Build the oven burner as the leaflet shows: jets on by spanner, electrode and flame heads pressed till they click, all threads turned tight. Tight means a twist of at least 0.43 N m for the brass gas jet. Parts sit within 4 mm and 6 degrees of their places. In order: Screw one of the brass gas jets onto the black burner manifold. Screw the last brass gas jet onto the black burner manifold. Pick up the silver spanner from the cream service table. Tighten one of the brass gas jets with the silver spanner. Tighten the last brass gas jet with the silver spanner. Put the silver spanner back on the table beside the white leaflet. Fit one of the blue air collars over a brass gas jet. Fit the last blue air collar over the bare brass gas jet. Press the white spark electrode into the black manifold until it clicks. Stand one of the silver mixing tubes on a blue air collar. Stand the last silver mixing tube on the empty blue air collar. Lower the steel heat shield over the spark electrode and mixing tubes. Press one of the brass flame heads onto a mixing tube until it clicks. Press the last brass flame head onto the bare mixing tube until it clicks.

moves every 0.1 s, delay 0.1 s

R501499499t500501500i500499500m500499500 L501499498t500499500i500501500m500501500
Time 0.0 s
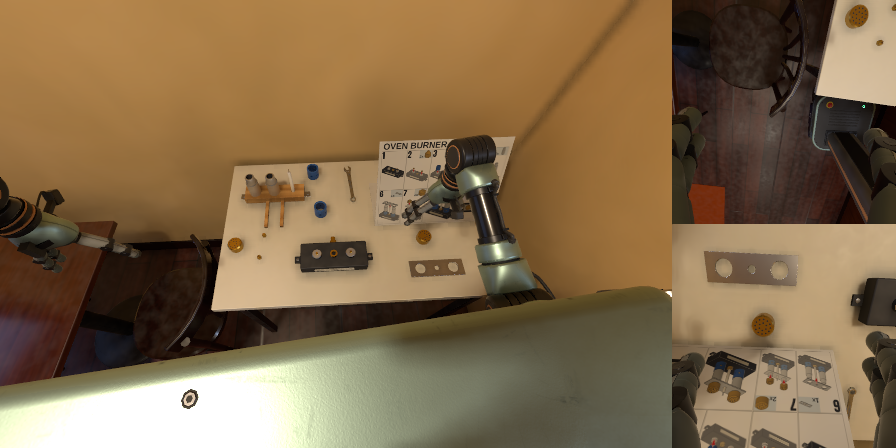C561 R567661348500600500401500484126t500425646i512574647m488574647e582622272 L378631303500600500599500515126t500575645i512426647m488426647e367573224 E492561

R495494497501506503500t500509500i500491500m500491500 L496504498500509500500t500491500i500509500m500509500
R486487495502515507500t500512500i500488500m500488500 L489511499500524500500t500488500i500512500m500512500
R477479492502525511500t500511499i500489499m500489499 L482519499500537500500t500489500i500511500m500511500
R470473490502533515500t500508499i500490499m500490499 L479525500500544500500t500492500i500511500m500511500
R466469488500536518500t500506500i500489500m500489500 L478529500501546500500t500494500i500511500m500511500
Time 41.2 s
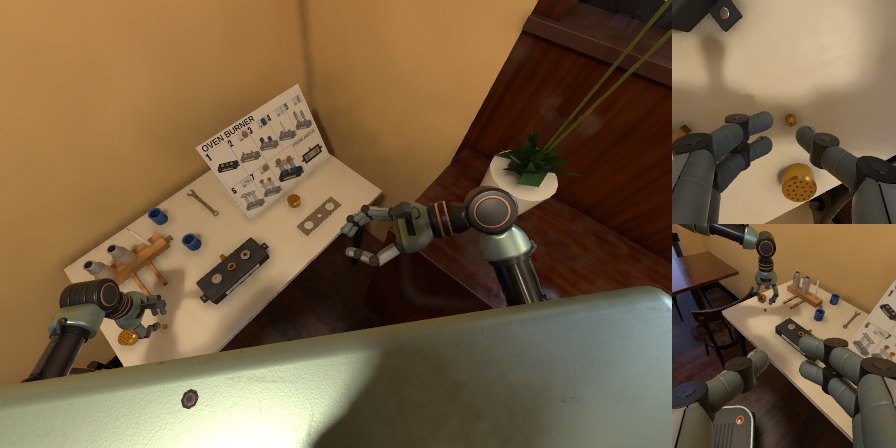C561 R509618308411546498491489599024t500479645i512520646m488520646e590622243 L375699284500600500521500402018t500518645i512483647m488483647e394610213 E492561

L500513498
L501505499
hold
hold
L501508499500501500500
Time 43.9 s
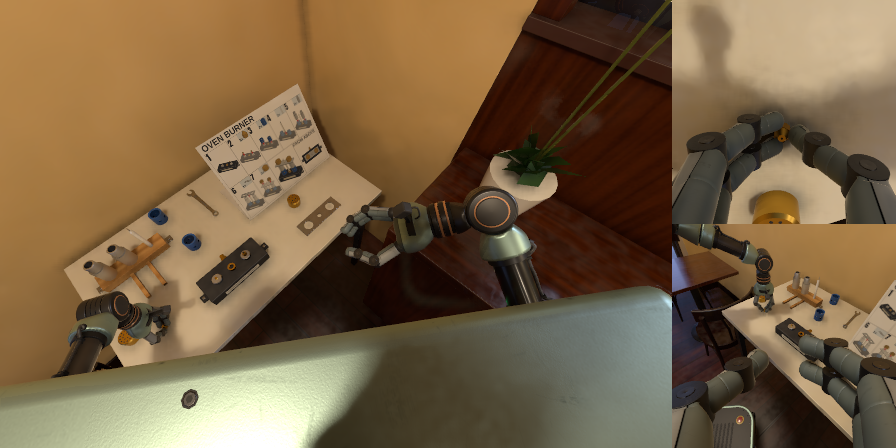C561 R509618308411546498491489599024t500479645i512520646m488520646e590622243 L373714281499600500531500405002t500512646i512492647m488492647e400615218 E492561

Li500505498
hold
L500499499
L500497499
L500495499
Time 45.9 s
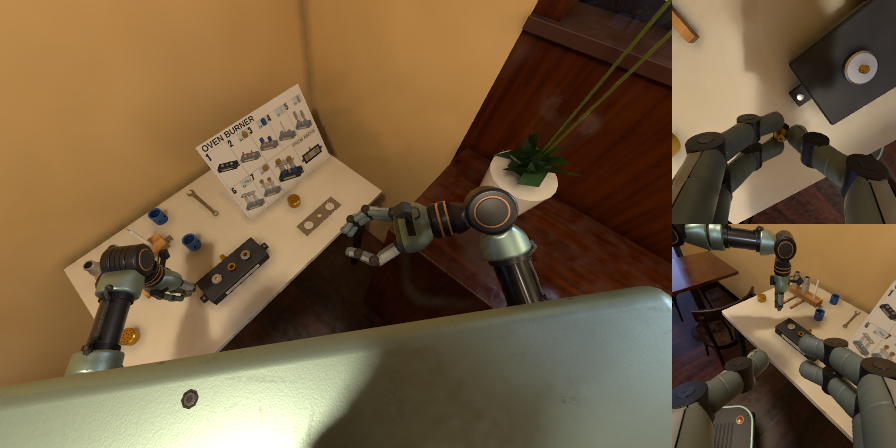C561 R509618308411546498491489599024t500479645i512520646m488520646e590622243 L394693302500600497598501522001t500511645i512492646m488493646e409621226 E492561

L522499519500447502500
L521499519500447502500
L520499518499449502500
L519499517499453502500
L516499514500462502500
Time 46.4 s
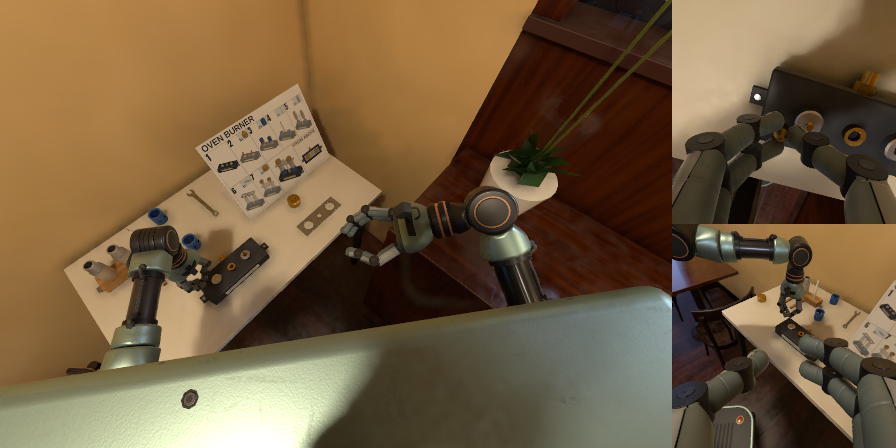C561 R509618308411546498491489599024t500479645i512520646m488520646e590622242 L406693313500600495532505595001t500511645i512492646m488493646e422625239 E492561

L510499509500474502500
L505499504500486501500
hold
hold
hold
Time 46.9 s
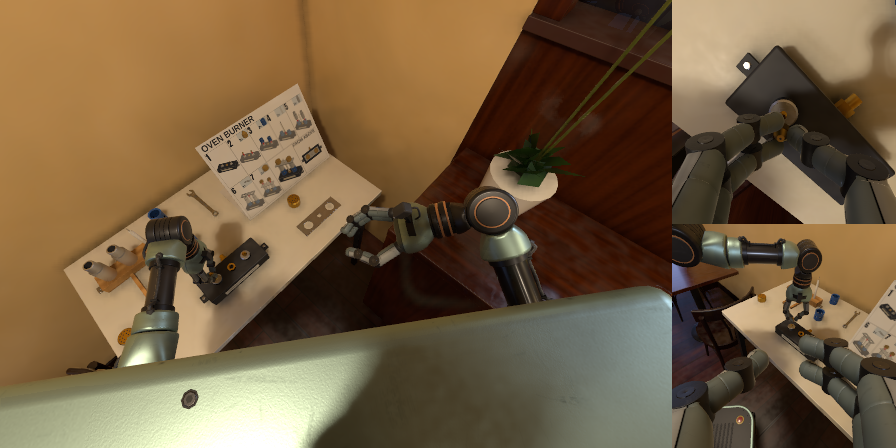C561 R509618308411546498491489599024t500479645i512520646m488520646e590622242 L409693316500600495500505600001t500511645i512492646m488493646e425626242 E492561

L500507498502500499500
L500515498504500499500
L500515497
L500510498
L500508499
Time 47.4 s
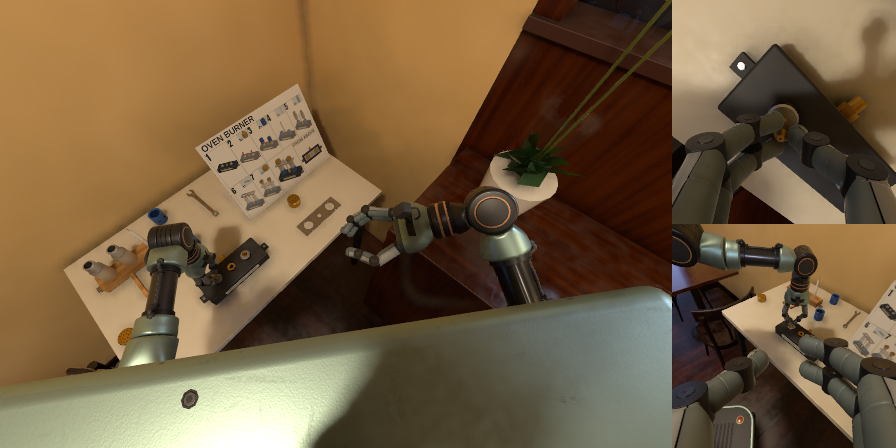C561 R509618308411546498491489599024t500479645i512520646m488520646e590622242 L409697316501600498500502600001t500511645i512492646m488493646e425626240 E492561

L500507500
L500505500
hold
hold
hold
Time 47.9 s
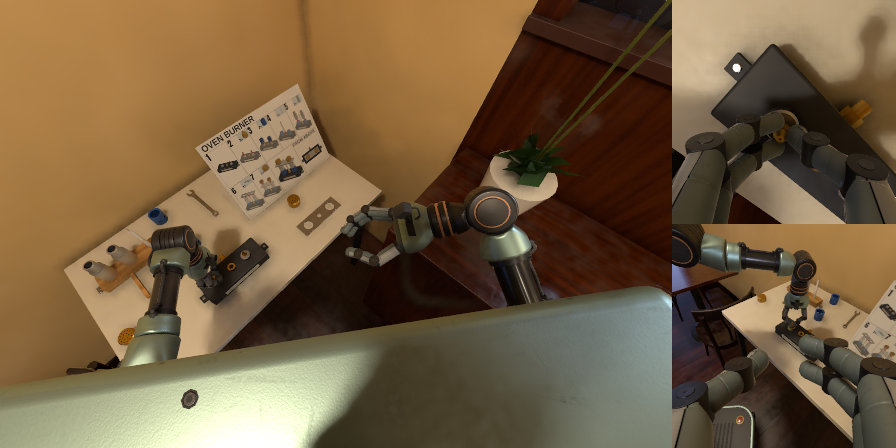C561 R509618308411546498491489599024t500479645i512520646m488520646e590622242 L409700316500600498500502600001t500511645i512492646m488493646e425626241 E492561

L501501498500523500500
L501501498500547500500t500492497i500506498
L501501497500558500500
L501501497500560500500
L501501497500562500500
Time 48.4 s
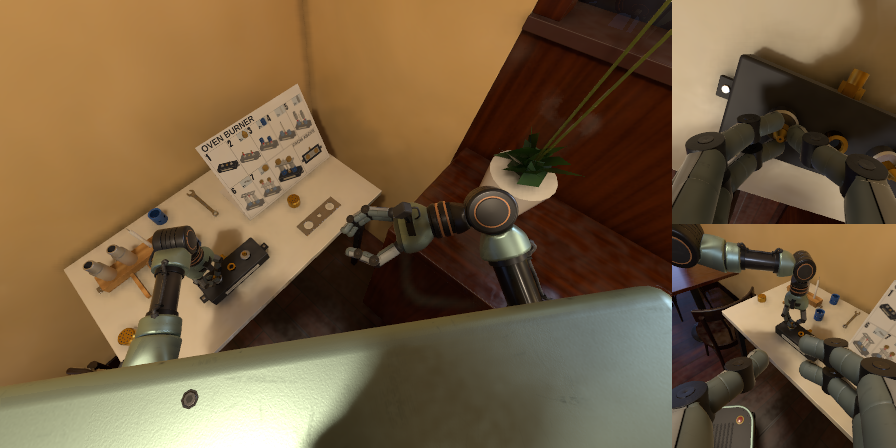C561 R509618308411546498491489599024t500479645i512520646m488520646e590622242 L409700316499600499558502581001t500510645i512492646m488494646e425626240 E492561

L500501497500560500500
L500501497500560500500
L499501497499561500500
L499501497499561500500
L498501497500562500500
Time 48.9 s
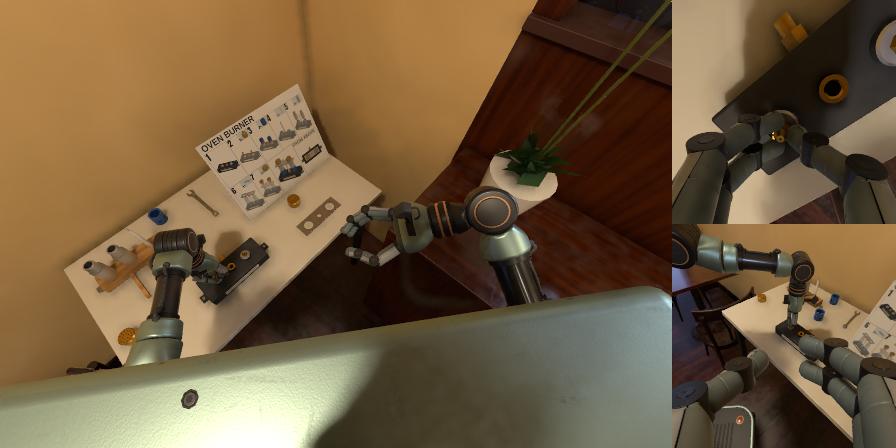C561 R509618308411546498491489599024t500479645i512520646m488520646e590622243 L409700316498600500600502500001t500510645i512492646m488494646e426626239 E492561

L498501497500561500500
L498501497500562500500
L498501498500560500500
L497501498500561500500
L497501499500560500500
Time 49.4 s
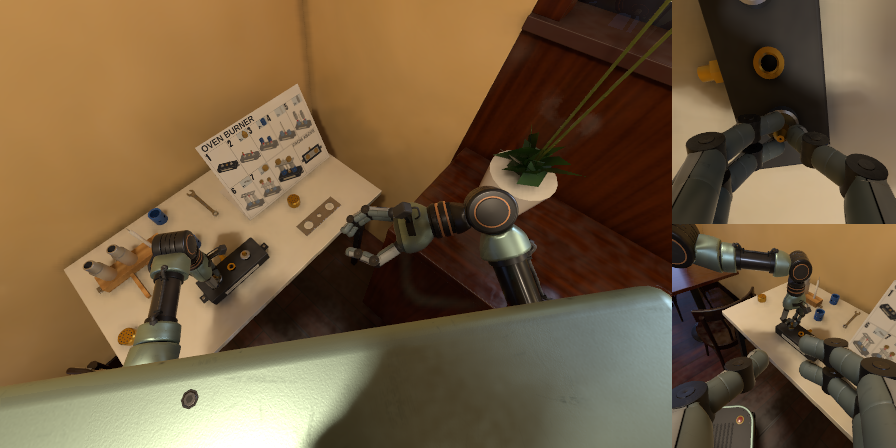C561 R509618308411546498491489599024t500479645i512520646m488520646e590622243 L409700315499600501548502412001t500511645i512492646m488494646e425626238 E492561

L497501499500561500500
L498501500500561500500
L498501500500560500500
L498501501500560500500
L499501501500561500500
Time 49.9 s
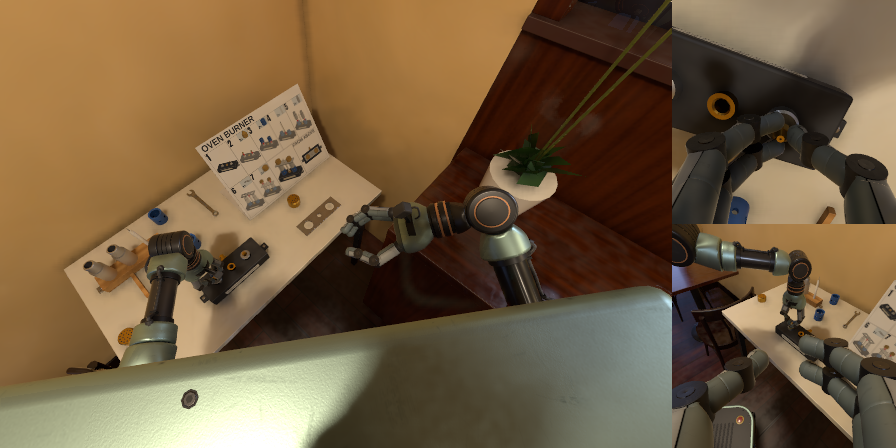C561 R509618308411546498491489599024t500479645i512520646m488520646e590622243 L408700315501600502448502415001t500510645i512492646m488494646e424626238 E492561

L499501501500562501500
L500501501500561500500
L500501501500561500500
L500501501500560500500t500492496i500507497m500504499
L501501501500561500500
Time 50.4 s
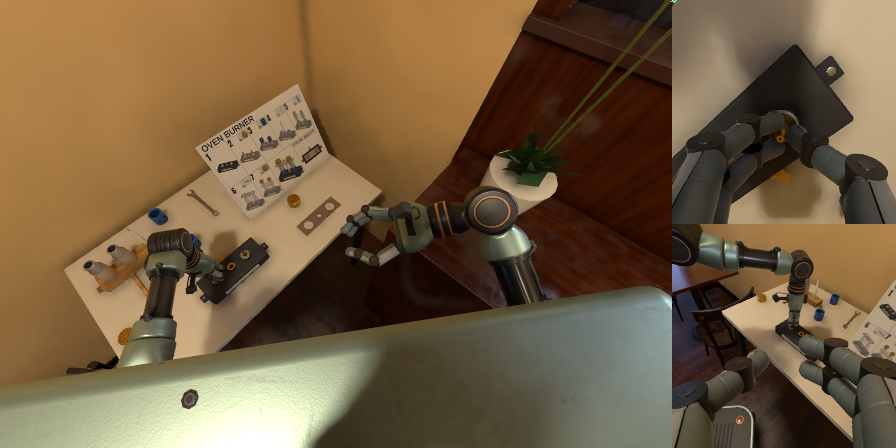C561 R509618308411546498491489599024t500479645i512520646m488520646e590622243 L408700316502600500400502504001t500510645i512492646m488494646e423626240 E492561

L502501500500560500500
L502501500500560500500
L502501499500557500500
L501500499500537500500
L501500499500515500500t500494498i500505498m500504499
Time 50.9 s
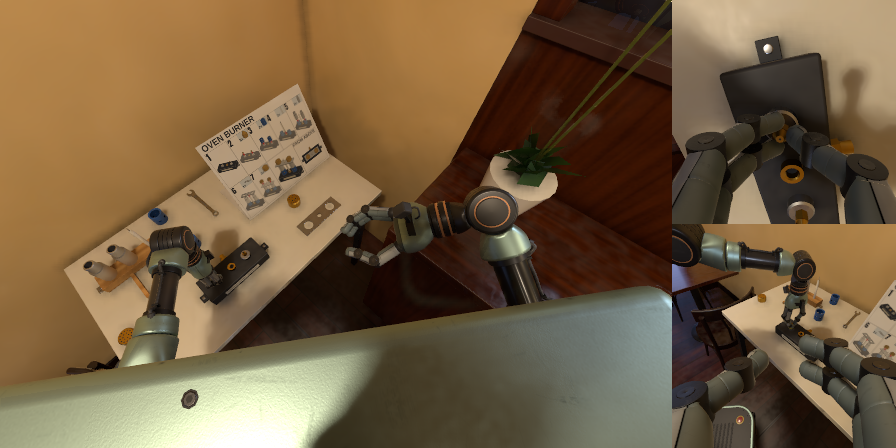C561 R509618308411546498491489599024t500479645i512520646m488520646e590622243 L409700316501600499460502592000t500510645i512492646m488493646e424626241 E492561

Lt500498499i500502499m500501499
L501501499500501500500t500501500i500499500m500499500
Lt500502500i500498500m500498500
Lt500503500i500497500m500496500
L500500499t500504500i500496500m500495500
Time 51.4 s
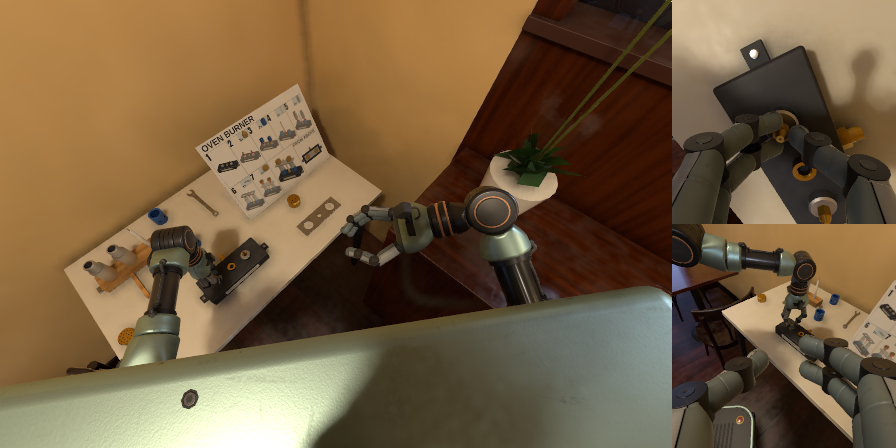C561 R509618308411546498491489599024t500479645i512520646m488520646e590622243 L409701316501600498466502594003t500512645i512490646m488492646e425626241 E492561

Lt500505500i500493500m500491500
Lt500503500i500493500m500493500
Li500496500m500496500
Li500499500
L500499499500496500500
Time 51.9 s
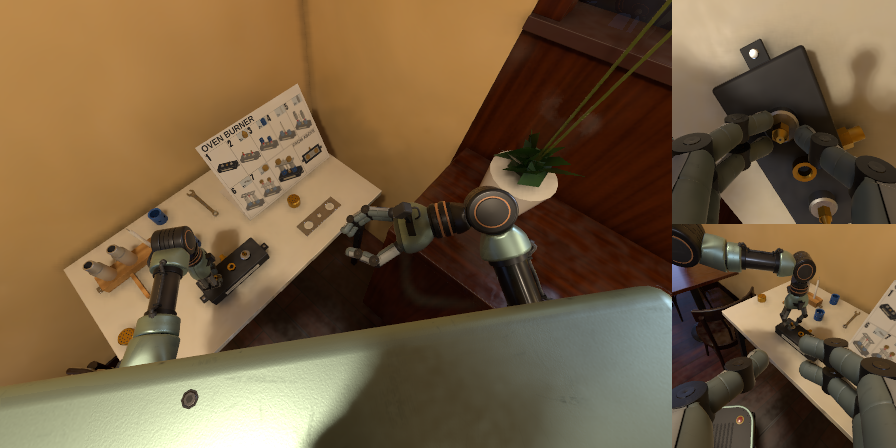C561 R509618308411546498491489599024t500479645i512520646m488520646e590622242 L409701316501600498466502594017t500517645i512483646m488483646e425626241 E492561

L499499499500476500500
L499499499501453500500t500501500
L499499499501441500500
L499499498500438500500
L499499498500439500500
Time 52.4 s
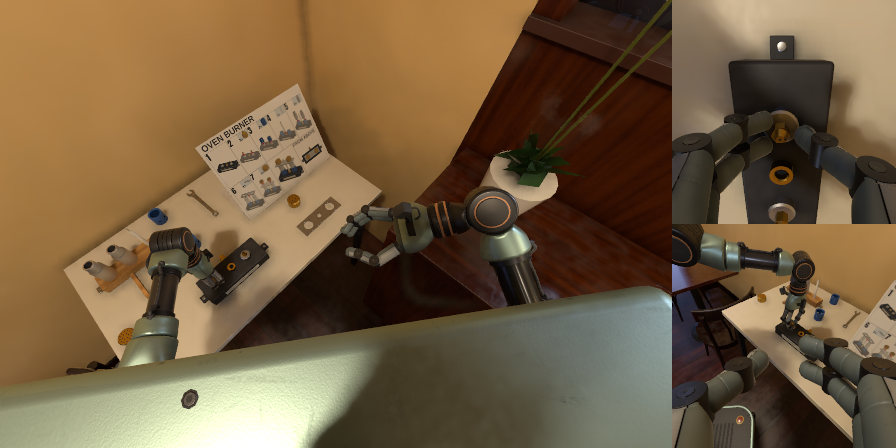C561 R509618308411546498491489599024t500479645i512520646m488520646e590622242 L408701316502600500422501563017t500518645i512483646m488483646e424626240 E492561

L499499498500439500500
L500499498500439500500
L500499498500440500500
L500499498500441500500
L500499498500441500500
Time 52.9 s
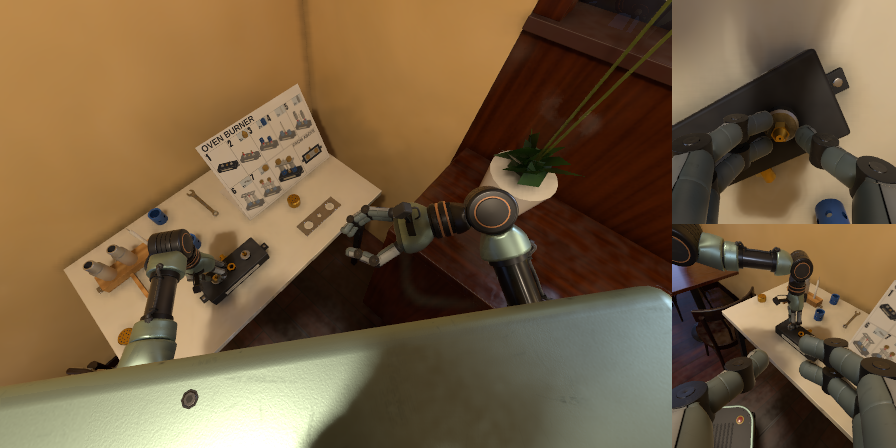C561 R509618308411546498491489599024t500479645i512520646m488520646e590622242 L408701316501600501408501462017t500518645i512483646m488483646e424626239 E492561

L501499498500440500500
L502499498500441500500
L502499499500440500500
L501499499500439500500
L501499499500439500500
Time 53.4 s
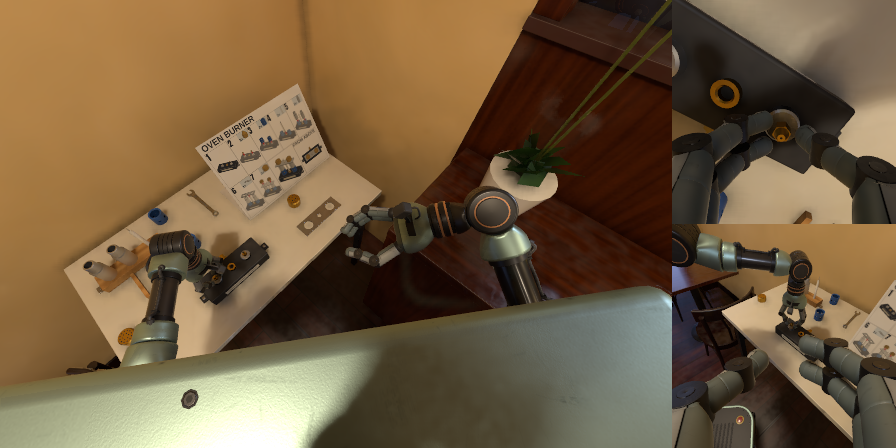C561 R509618308411546498491489599024t500479645i512520646m488520646e590622242 L408701315500600501486501401017t500518645i512483646m488483646e425626238 E492561

L501499499500439500500
L501499499500439500500
L501499499500438499500
L502499500500438499500
L501499500500439500500
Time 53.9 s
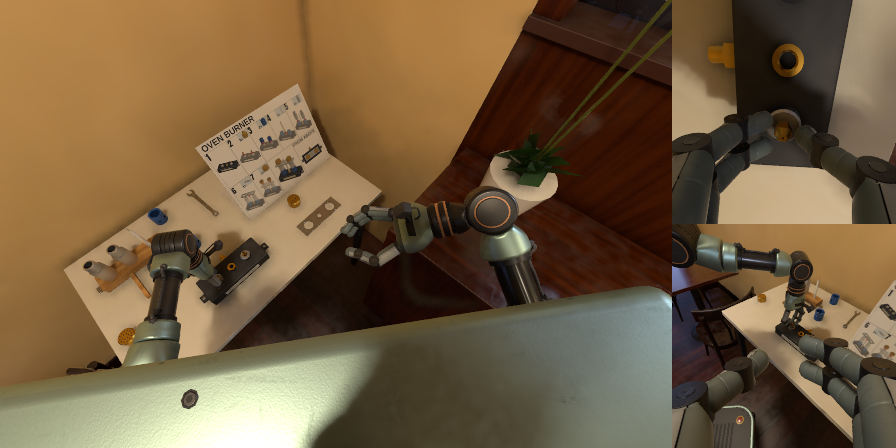C561 R509618308411546498491489599024t500479645i512520646m488520646e590622242 L409701315499600500582501442017t500518645i512483646m488483646e425626238 E492561

L501499501500439500500
L501499501500438500500
L501499501500437500500
L500499500501439500500
L500499500501455500500
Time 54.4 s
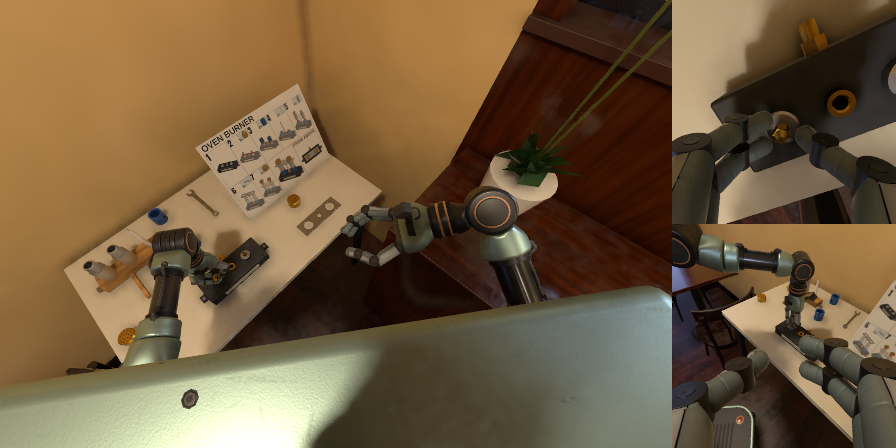C561 R509618308411546498491489599024t500479645i512520646m488520646e590622242 L409700316500600499589500545017t500518645i512483646m488483646e425626240 E492561

L500499499500479500500
hold
hold
Lt500499500i500501500m500501500
Lt500496500i500504500m500504500
hold
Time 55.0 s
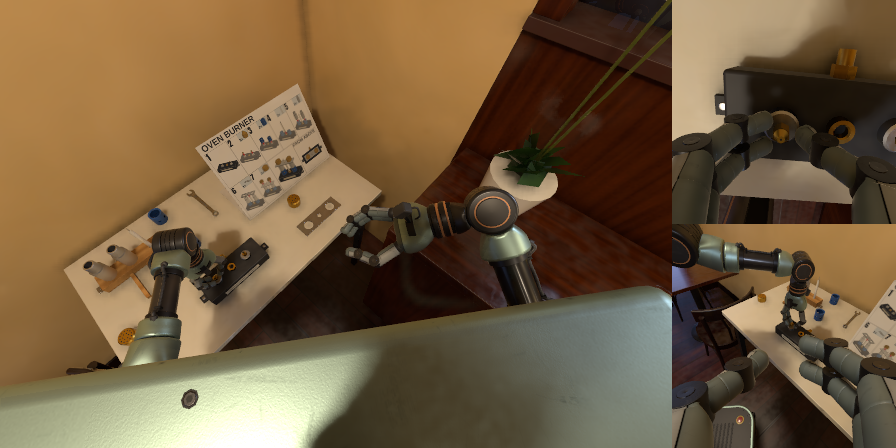C561 R509618308411546498491489599024t500479645i512520646m488520646e590622242 L409700316500600500564500577017t500518645i512483646m488483646e425626240 E492561

Lt500496500i500504500m500504500
Lt500496500i500504500m500504500
Lt500496500i500504500m500504500
Lt500496500i500504500m500504500
Lt500501500i500504500m500505500
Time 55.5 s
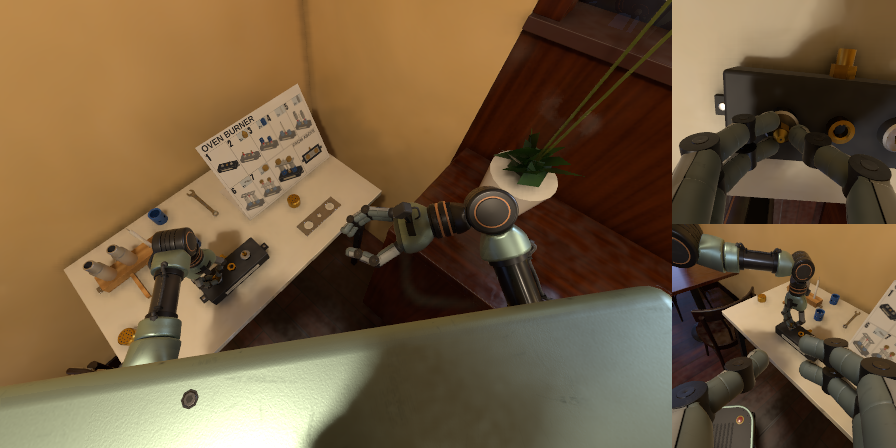C561 R509618308411546498491489599024t500479645i512520646m488520646e590622242 L409700316500600500564500577005t500512645i512489646m488489646e425626240 E492561

Li500500501m500505500
Li500499500m500506500
Lt500495499i500502499m500501499
Lt500492497i500505497m500504497
Li500505498
L500499499500517500500t500494498m500505498
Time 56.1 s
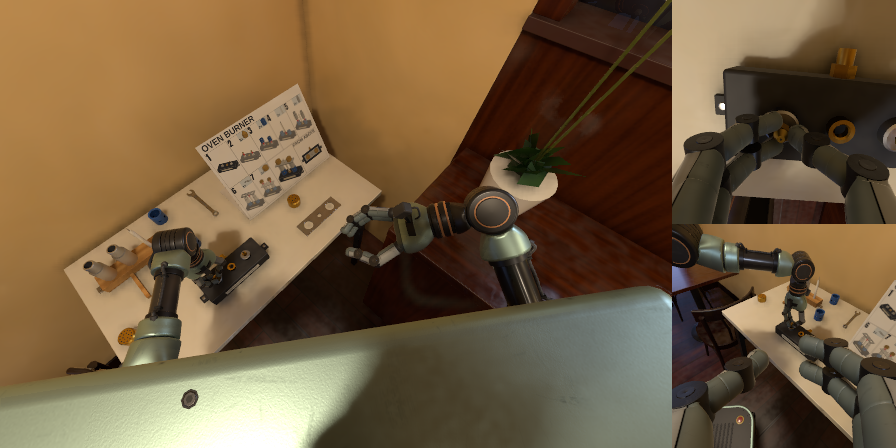C561 R509618308411546498491489599024t500479645i512520646m488520646e590622242 L409700316500600500564500576002t500511645i512491646m488492647e425626240 E492561

L500499498500541500500
L500499498500557500500
L500499498500561500500t500493498i500505499m500505498
L500499498500561500500t500492497
L500500498500562500500t500491496i500506498m500506497
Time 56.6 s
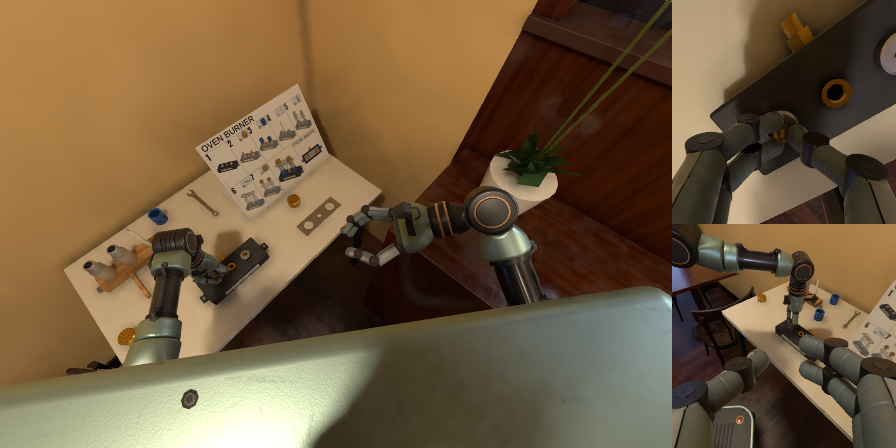C561 R509618308411546498491489599024t500479645i512520646m488520646e590622242 L409700316500600500600500507001t500511646i512491646m488493646e425626239 E492561

L499500498500562500500
L499499498500562500500
L498499498500562500500
L498499499500561499500
L498499499500561500500
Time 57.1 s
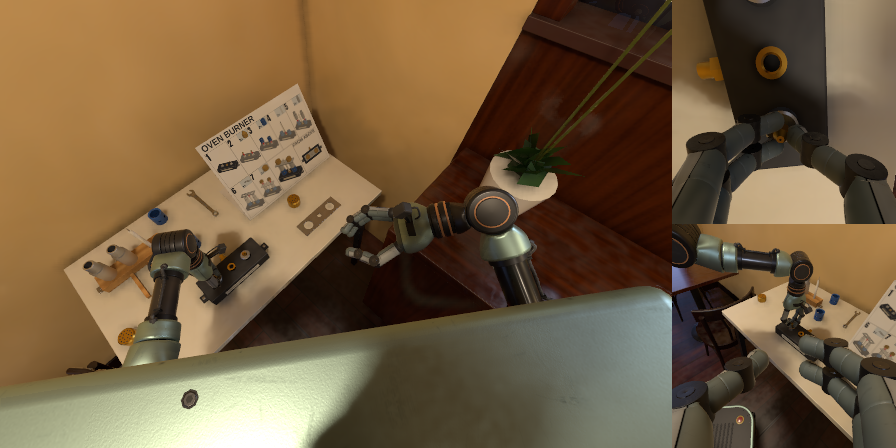C561 R509618308411546498491489599024t500479645i512520646m488520646e590622242 L409701315500600500552500414001t500510645i512492646m488493646e425626239 E492561

L498499499500561500500
L498499500500562500500
L498499500500561500500
L499499500500561500500
L499499500500562500500
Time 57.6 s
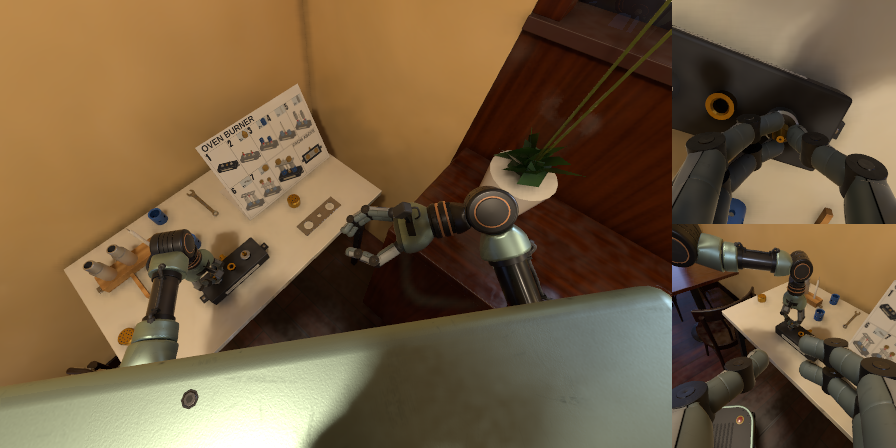C561 R509618308411546498491489599024t500479645i512520646m488520646e590622242 L408701315500600500448500415001t500510645i512492646m488493646e424626239 E492561

L499500501500561500500m500505498
L499500501500562500500
L500499501500561500500
L500499501500561500500
L501499501500562500500
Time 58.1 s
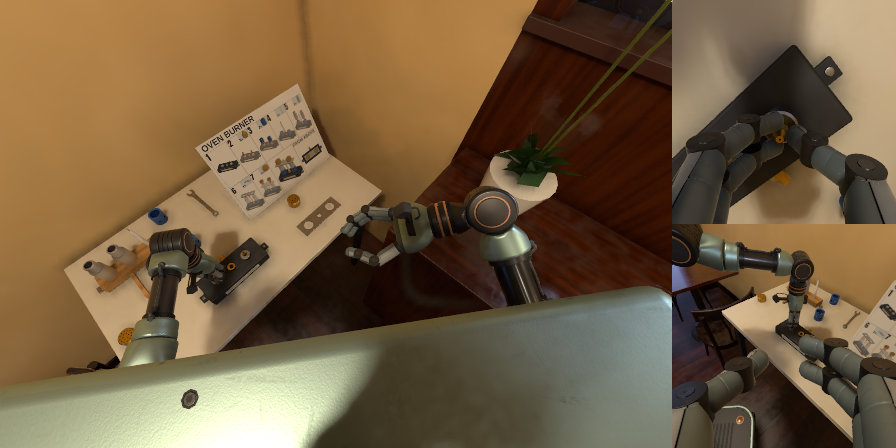C561 R509618308411546498491489599024t500479645i512520646m488520646e590622243 L408701316500600500400500507001t500510645i512492646m488493646e424626240 E492561

L501499500500561500500
L501499500501561500500
L501499500501562500500
L501499499500545500500
L501499499500520500500t500493497m500504498
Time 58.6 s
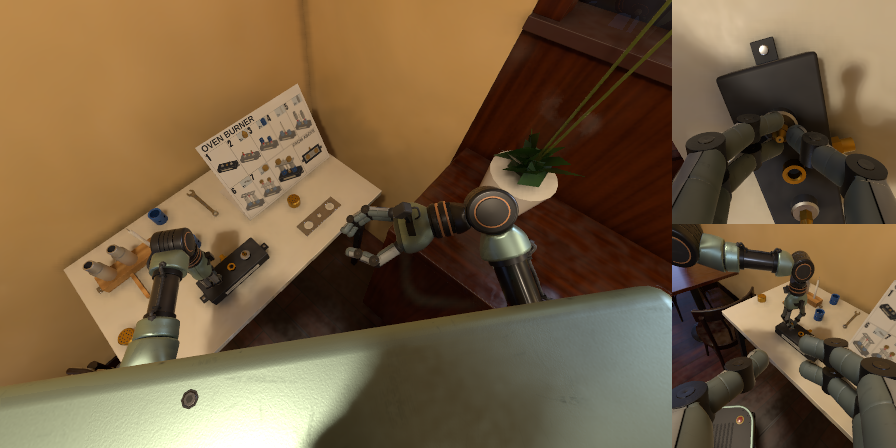C561 R509618308411546498491489599024t500479645i512520646m488520646e590622242 L409701316500600500457500590001t500510645i512492647m488493646e425626240 E492561

L500499499500505500500t500497499i500503499m500502499
Lt500501500i500499500m500499500
Lt500502500i500498500m500498500
Lt500503500i500497500m500497500
L500500499t500504500i500496500m500496500
Lt500505500i500493500m500493500
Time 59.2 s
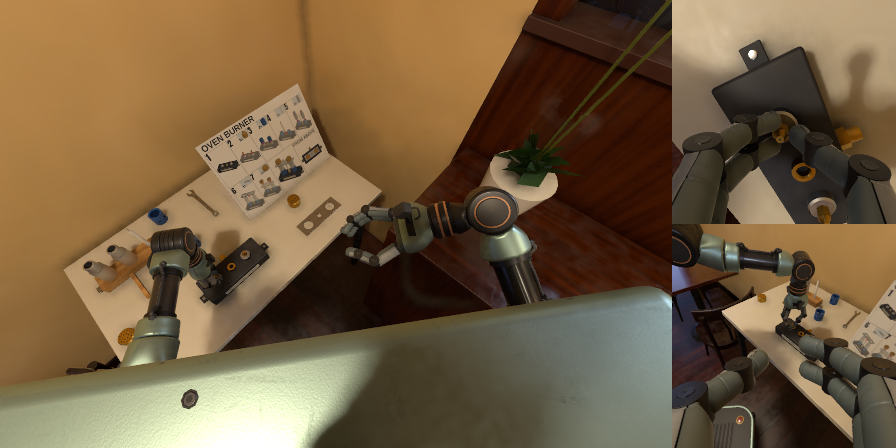C561 R509618308411546498491489599024t500479645i512520646m488520646e590622242 L409701316500600500466500594008t500514645i512489647m488489646e425626240 E492561

Lm500493500
Li500494500m500494500
Lm500498500
hold
L500499499500483500500i500501500
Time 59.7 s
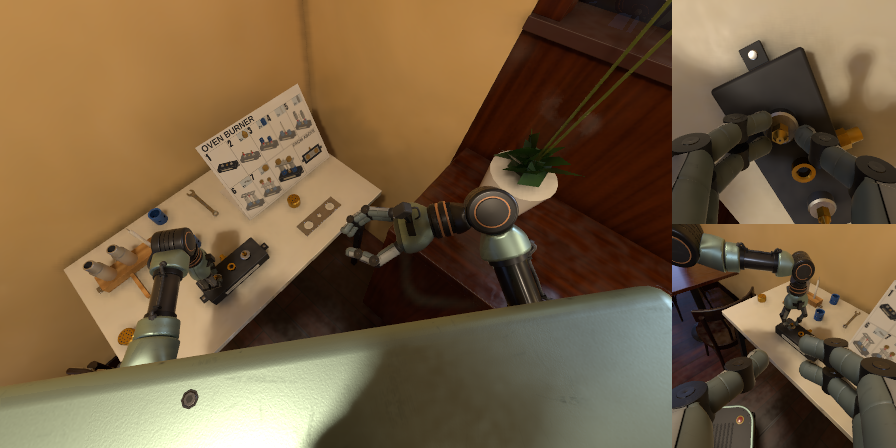C561 R509618308411546498491489599024t500479645i512520646m488520646e590622242 L409701316500600500466500594018t500517645i512482646m488483646e425626240 E492561

L499499499500459500500
L499499498500443500500
L499499498500439500500
L500499498500438500500
L500499498500437500500
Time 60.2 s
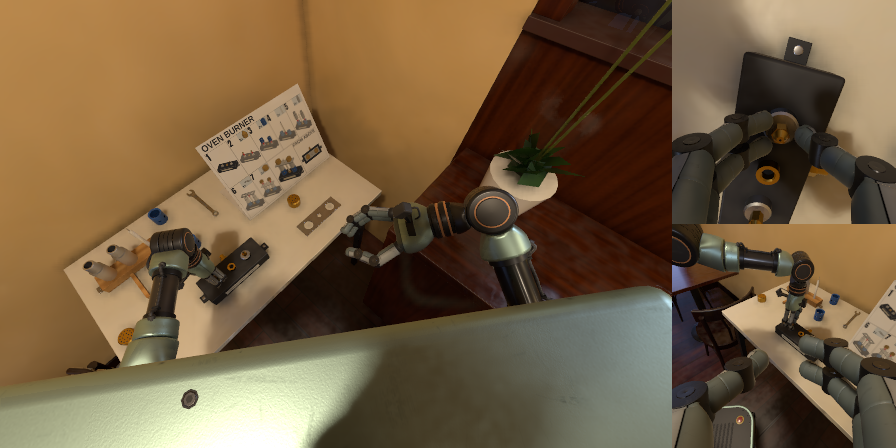C561 R509618308411546498491489599024t500479645i512520646m488520646e590622242 L408701316500600500409500541017t500517645i512483646m488483646e424626240 E492561

L500499498500439500500
L500499498500438500500
L500499498500438500500
L501499497500438500500
L501499498500439500500
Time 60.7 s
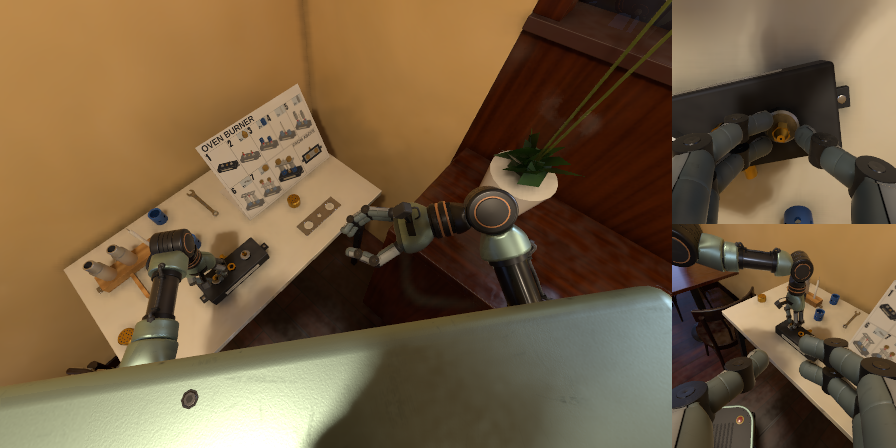C561 R509618308411546498491489599024t500479645i512520646m488520646e590622242 L408701315500600500428500430017t500517645i512483646m488483646e424626239 E492561

L501499498500438500500
L501499499500439500500
L502500499500437500500
L502500499500439500500
L502499499500439500500
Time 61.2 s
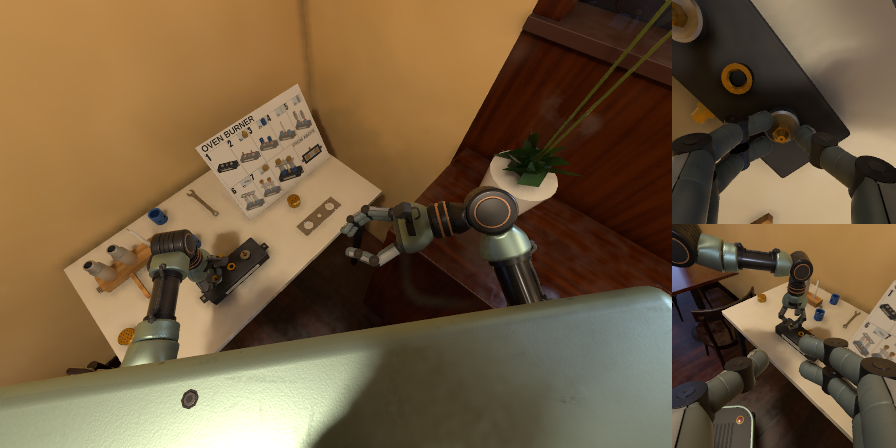C561 R509618308411546498491489599024t500479645i512520646m488520646e590622242 L409701315500600500519500402017t500517645i512483646m488483646e425626239 E492561

L501499500500438500500
L501499500500438500500
L501499500500439500500
L501499500500439500500
L501499501500438500500
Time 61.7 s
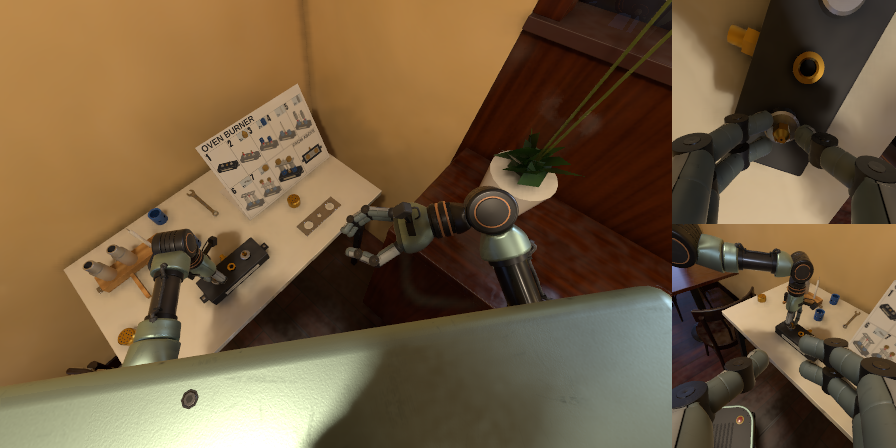C561 R509618308411546498491489599024t500479645i512520646m488520646e590622242 L409701315500600500598500481017t500517645i512483646m488483646e425626239 E492561

L500499501500438500500
L500499500500438501500
L499499500500439501500
L500499500501455500500
L500499500501479500500
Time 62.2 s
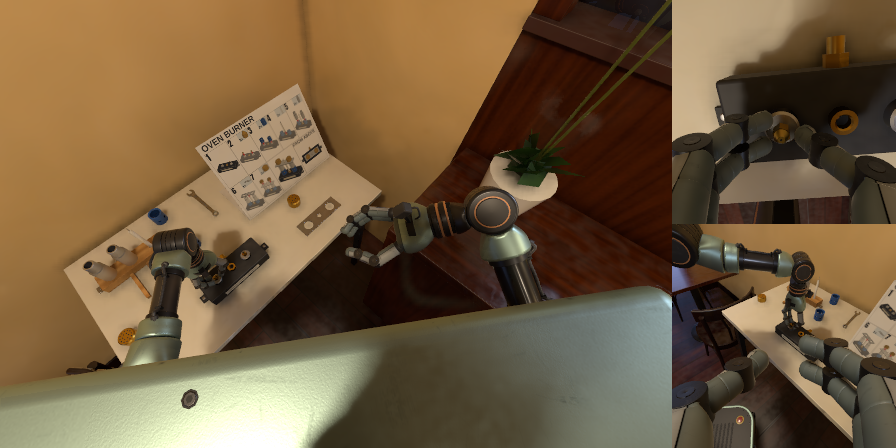C561 R509618308411546498491489599024t500479645i512520646m488520646e590622242 L409701316500600500571500570017t500517645i512483646m488483646e425626240 E492561

L500499499500495500500
hold
Lt500499500i500501500m500501500
Lt500495500i500504500m500504500
Li500504500
Lt500495500i500504500m500504500
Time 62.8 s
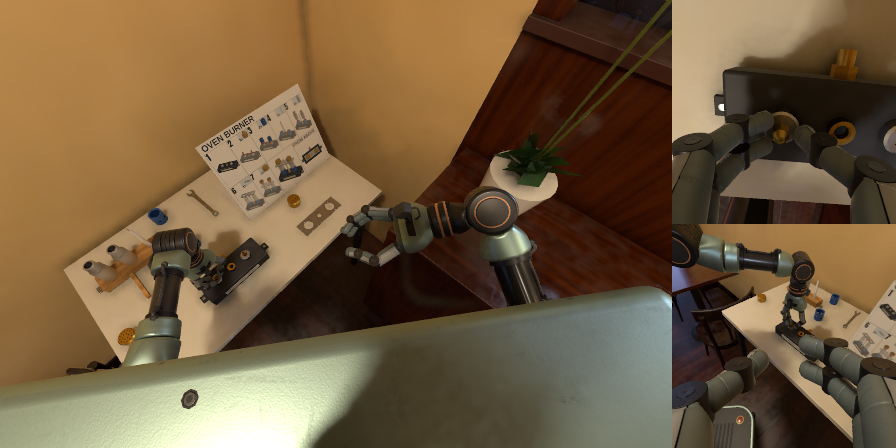C561 R509618308411546498491489599024t500479645i512520646m488520646e590622242 L409701316500600500564500577015t500516645i512484646m488484646e425626240 E492561

Lt500495500i500505500m500504500
Lt500495500m500504500
Lt500501500i500505500m500505500
Li500505500m500505500
Li500500499m500505500
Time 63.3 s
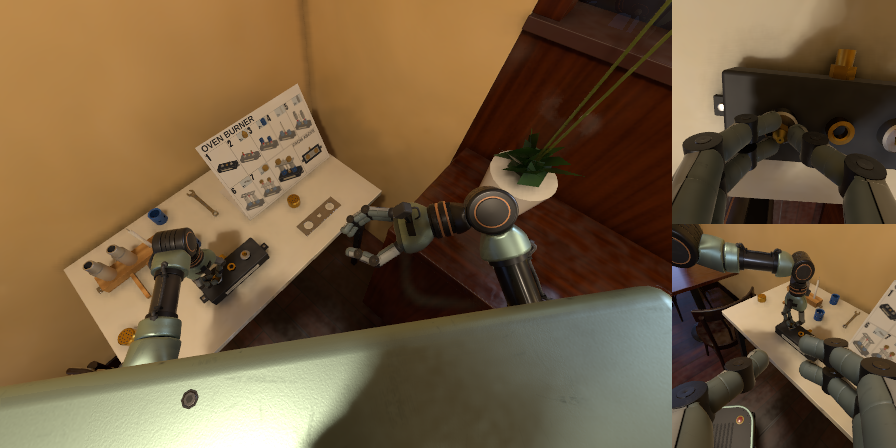C561 R509618308411546498491489599024t500479645i512520646m488520646e590622242 L409701316500600500564500577004t500511646i512490647m488489647e425626240 E492561

Li500499500m500506500
Lt500495498i500502499m500502499
Lt500491497i500506498m500504497
L501500500500501500500t500490496i500507497m500505496
L501500499500517500500t500492497i500506498
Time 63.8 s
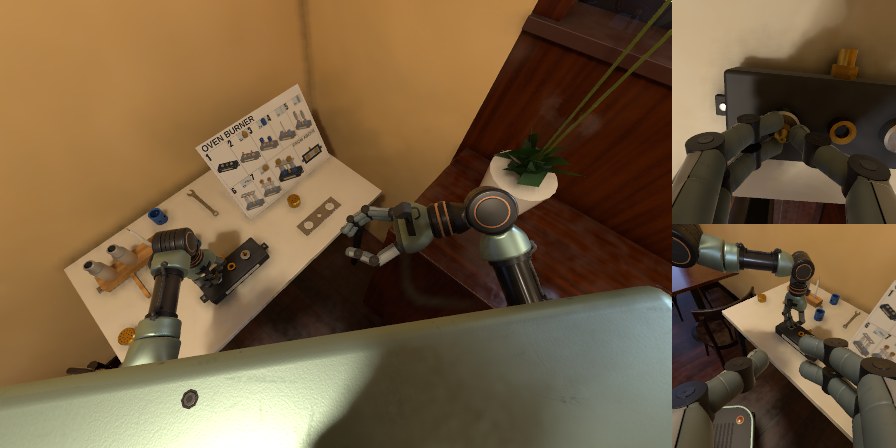C561 R509618308411546498491489599024t500479645i512520646m488520646e590622242 L409701316500600500564500576002t500511645i512492646m488492647e425626240 E492561

L501499498500541500500m500506498
L501499498500556500500
L500499497500560500500i500506498
L500499497500562500500t500492497
L500500497500562500500
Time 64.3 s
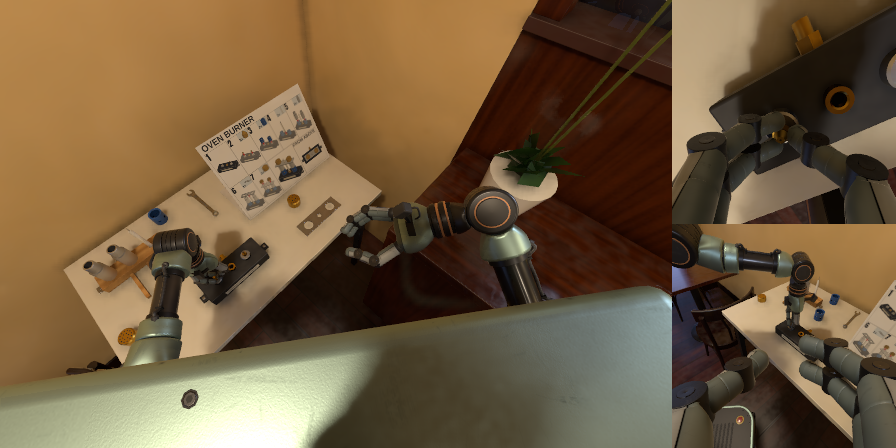C561 R509618308411546498491489599024t500479645i512520646m488520646e590622242 L409701316500600500600500508001t500511645i512493646m488492646e425626239 E492561

L500500497500563500500
L499499497500562500500
L499500498500562500500
L498500498500562500500
L498500498500563500500
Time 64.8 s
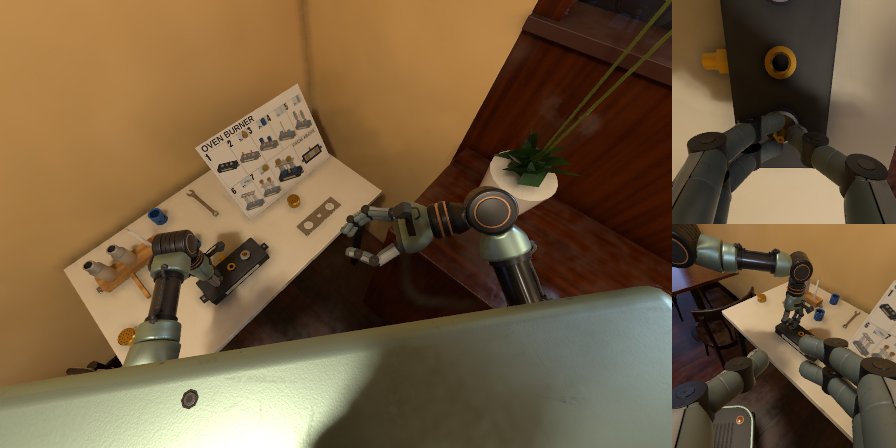C561 R509618308411546498491489599024t500479645i512520646m488520646e590622242 L409701315500600500562501422001t500511645i512492646m488492646e425626238 E492561

L498500498499561500500
L498500499499562500500
L498500499500562500500i500507497
L498500499500561500500
L498500500500562500500
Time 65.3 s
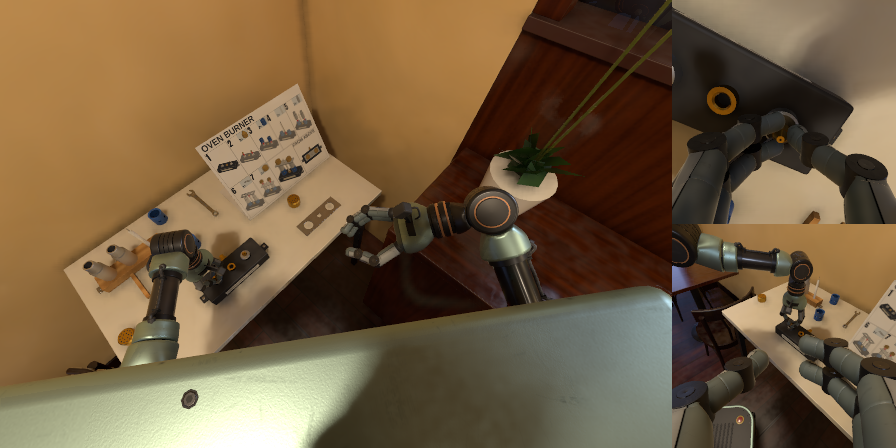C561 R509618308411546498491489599024t500479645i512520646m488520646e590622242 L408701315500600500459500409001t500511645i512492646m488493646e424626238 E492561

L498500500500562500500
L499500500500562500500
L499500501500562501500
L499500501500563501500
L500500501500562500500
